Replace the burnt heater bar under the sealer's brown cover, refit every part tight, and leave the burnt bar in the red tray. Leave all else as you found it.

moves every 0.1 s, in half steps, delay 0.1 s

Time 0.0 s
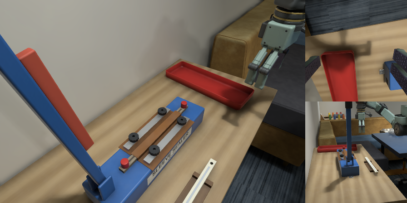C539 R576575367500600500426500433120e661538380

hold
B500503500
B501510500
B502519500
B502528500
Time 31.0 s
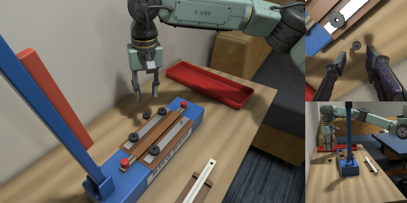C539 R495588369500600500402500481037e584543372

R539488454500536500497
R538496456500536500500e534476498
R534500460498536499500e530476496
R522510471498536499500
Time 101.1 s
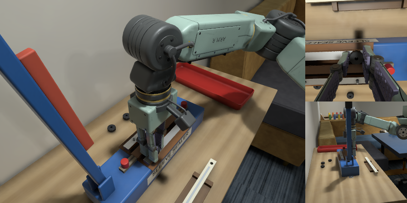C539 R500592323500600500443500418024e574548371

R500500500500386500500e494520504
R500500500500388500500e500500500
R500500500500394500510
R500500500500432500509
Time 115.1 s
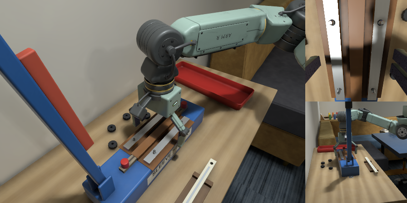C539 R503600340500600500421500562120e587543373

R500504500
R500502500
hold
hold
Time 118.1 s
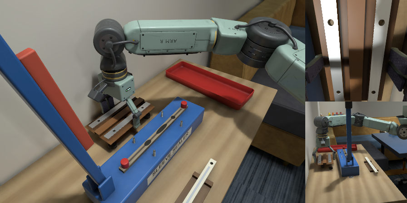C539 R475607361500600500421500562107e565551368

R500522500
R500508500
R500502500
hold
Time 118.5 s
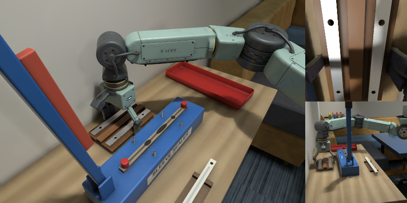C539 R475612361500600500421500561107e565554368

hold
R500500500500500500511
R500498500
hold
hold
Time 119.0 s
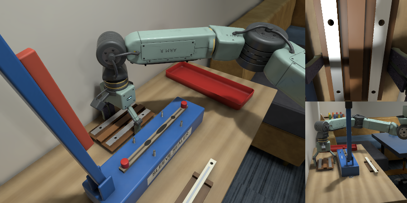C539 R475612361500600500421500561114e565554368

hold
hold
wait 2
R500486500500486500500
R500468500500472500500
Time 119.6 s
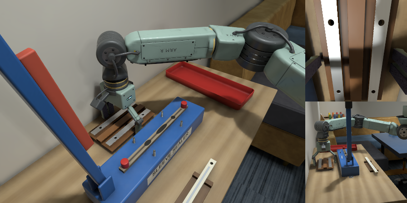C539 R475612361500600500421500561118e565554368

R500440500500464500500
R504418500500464500500
R518408499500464500500
R536410503500464500460
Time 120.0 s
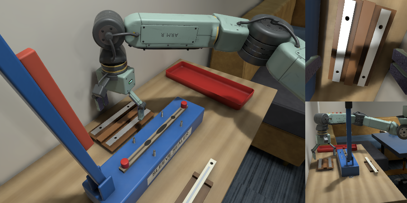C539 R476598361500600500408500538118e565549367

R561432506500466500460
R583454505500466500460
R599478506498464499460
R600494507499464497460
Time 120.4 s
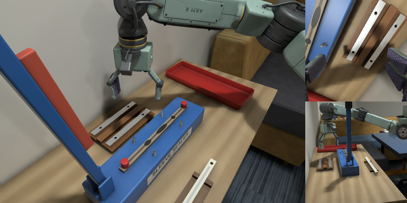C539 R491584362499600501401499513102e577542370

R600500507499466497460
R603502506498466499460
R595502504498466499460
R582508505499464497462e577504505
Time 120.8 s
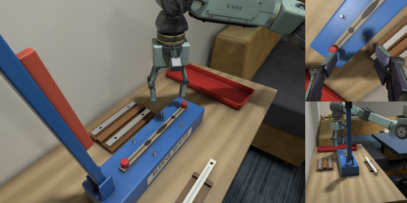C539 R512584364499600500401499487065e597544375

R556524504501464498500e558494498
R526540501501466498500e530506501
R509542500499466497500
R502534501498468499475
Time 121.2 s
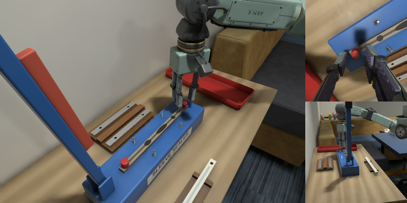C539 R522590364500600500408500462032e610545376

R500518500500478500500
R500508500
hold
hold
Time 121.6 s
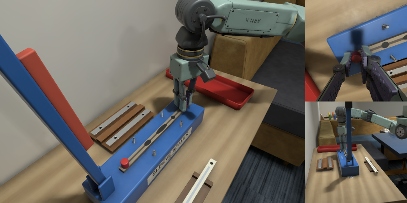C539 R522593364500600500414500450016e610548377

R500494500
R500486500
R500474500
R500462500
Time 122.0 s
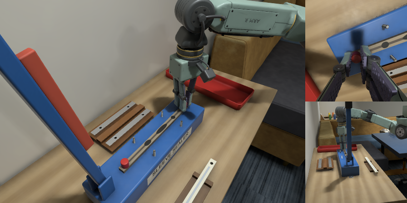C539 R522593364500600500413500450016e610548377

R498470499
R500484500
R500492500
hold
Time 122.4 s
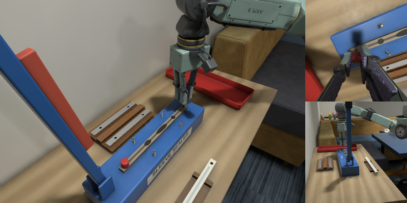C539 R522587364500600500413500450016e609545376

R500500500
hold
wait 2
R507492499500492500500
R519484493500482500500
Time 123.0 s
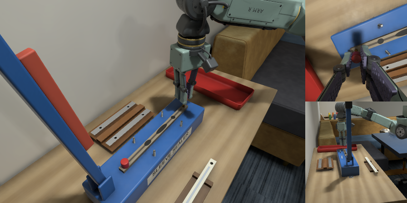C539 R522586364500600500413500450016e609545376

R547488484500480500500
R573498474500480500500e575484486
R593508470498480499500e598484479
R596522467498478499500e594510482
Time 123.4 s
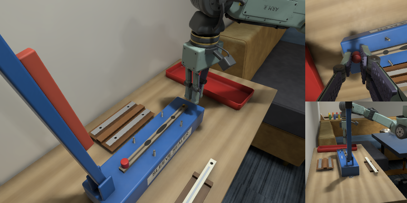C539 R531585361499600501421500439016e618544375

R573556474498478499500e574540492
R544586485499480497500
R519596493499480497500
R506590496500480500500
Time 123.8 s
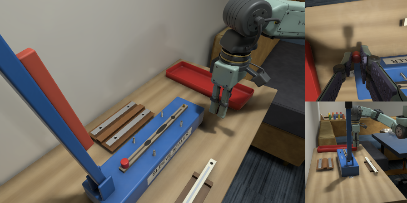C539 R547595356500600500431500427016e634550372

R501566498500478500500
R500540500500480500500
R500518500500488500500
hold
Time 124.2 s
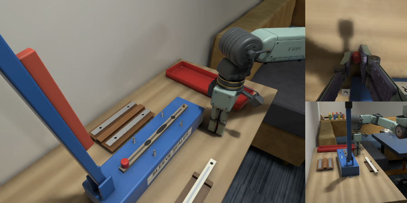C539 R548610356500600500443500418016e635559374

hold
R500500500500500500514
hold
hold
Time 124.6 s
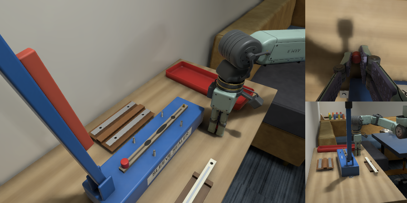C539 R548610356500600500444500417017e635559374

hold
hold
hold
R500486500
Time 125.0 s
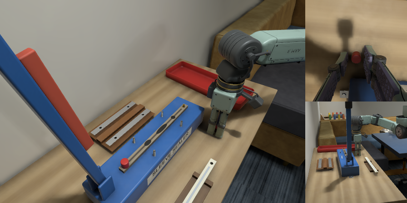C539 R548610356500600500444500417030e635559374

R500466500
R498436499
R494414495
R476408485
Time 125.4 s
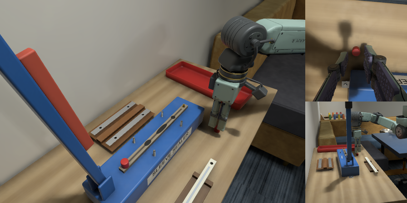C539 R547601355500600500444500417030e635556374

R455416473500500500503
R433440458
R420468450
R411488444e400462502
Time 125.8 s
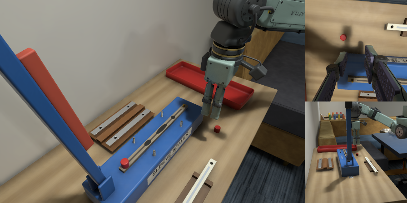C539 R536585349500600500444500417033e624545374

R410496443e398470497
R410500443e399476491
R409502445
R409500445499500502500
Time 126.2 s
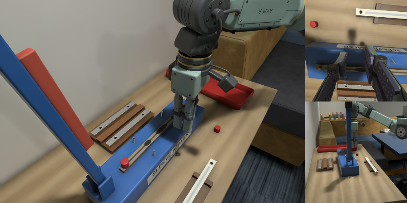C539 R517584336501600500444501417033e601538373

R408500442
R410500443
R411500446
R414502447
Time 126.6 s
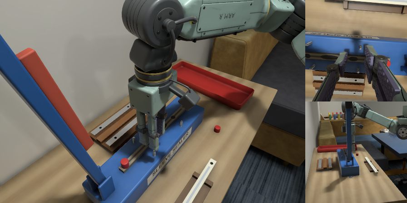C539 R498584324501600500444500417033e579535368

R423506451
R449522468
R472538485
R490542498
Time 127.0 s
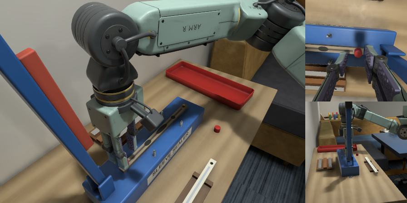C539 R484587315501600500444500417033e562536360

R498534499499500502475
R500522500
hold
hold
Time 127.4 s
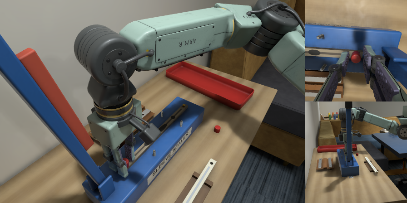C539 R483593315500600500444500417023e561539361

hold
R500500500
hold
hold
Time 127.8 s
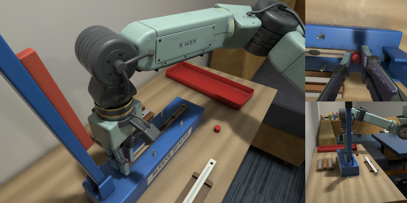C539 R484593315500600500444500417016e561540361

hold
R500492500
R500484500
R500472500
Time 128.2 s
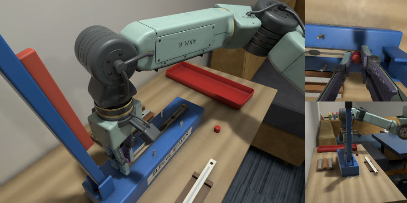C539 R484593315500600500444500417016e561540361

R500460500
R501470498
R500484500
hold
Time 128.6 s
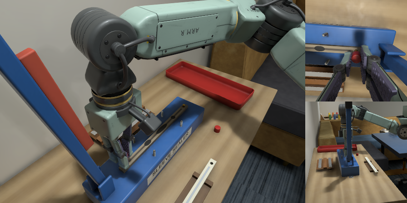C539 R484587315500600500444499417016e561537360

R500496500
hold
hold
R507494503500516500500
R519488511500532500500e516494508
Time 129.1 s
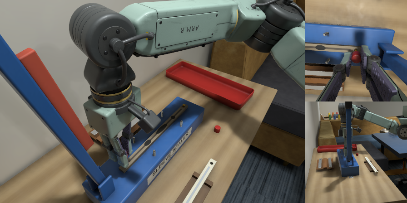C539 R484586315500600500444500417016e561537360

R546490525500538500500e538508526
R571496537501538498500
R589500545498538499500
R595498548498538499500
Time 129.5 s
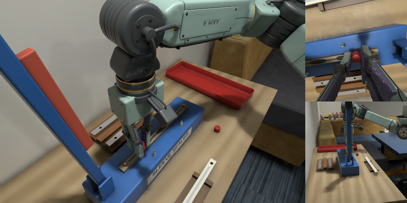C539 R495584321499600500423500436016e570537365

R597500551499538497500
R601500553499538497500
R602500551499538497500
R600502550501538498500
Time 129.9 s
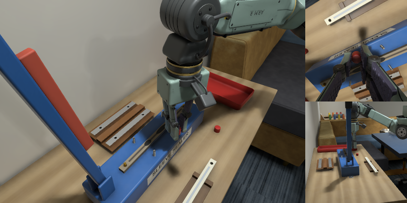C539 R516584332499600500408499460016e594536372

R597512551501538498500
R590528548499538497500e609508493
R566558535499538497500
R536584519501538498500
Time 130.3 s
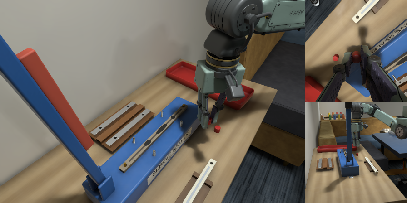C539 R535589342500600500401500488016e618537372

R514594509501538498500
R505588503500538500500
R500562500499538502500
R500538500499536502500
